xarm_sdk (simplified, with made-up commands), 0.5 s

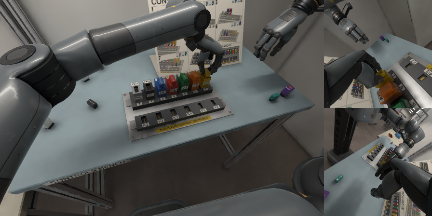R 517 -485 1021, 0 0 -100, -16 99 0, 38, tips 17 19 124, 26 74 124, 6 74 124, -13 41 67. L 522 -266 978, 1 -5 -100, 1 100 -5, 11, tips 17 -33 123, 25 -62 124, 6 -59 125, -14 -43 56. Base. Camera 124 -15 1316, 61 -12 -79, -20 -98 0
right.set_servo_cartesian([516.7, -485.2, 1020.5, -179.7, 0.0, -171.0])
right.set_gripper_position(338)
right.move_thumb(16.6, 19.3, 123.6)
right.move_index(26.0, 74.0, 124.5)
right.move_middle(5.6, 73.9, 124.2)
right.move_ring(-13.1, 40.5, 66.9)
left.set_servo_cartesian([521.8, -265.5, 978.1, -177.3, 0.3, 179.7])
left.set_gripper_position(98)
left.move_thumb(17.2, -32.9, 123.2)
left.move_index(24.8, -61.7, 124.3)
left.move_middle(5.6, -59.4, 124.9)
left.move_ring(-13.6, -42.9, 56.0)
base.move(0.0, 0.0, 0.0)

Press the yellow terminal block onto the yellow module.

right.set_servo_cartesian([516.8, -485.4, 1020.4, -179.8, 0.0, -171.0])
right.set_gripper_position(340)
right.move_thumb(16.7, 18.7, 122.8)
right.move_index(25.9, 74.9, 124.5)
right.move_middle(5.6, 74.0, 124.2)
right.move_ring(-13.2, 40.5, 67.0)
left.set_servo_cartesian([520.5, -265.0, 966.7, -177.6, 0.1, 179.8])
left.set_gripper_position(0)
left.move_thumb(23.7, -73.2, 102.1)
left.move_index(22.9, -40.2, 115.2)
left.move_middle(5.6, -34.8, 110.0)
left.move_ring(-13.5, -43.0, 55.9)
base.move(-0.1, 0.0, 0.0)
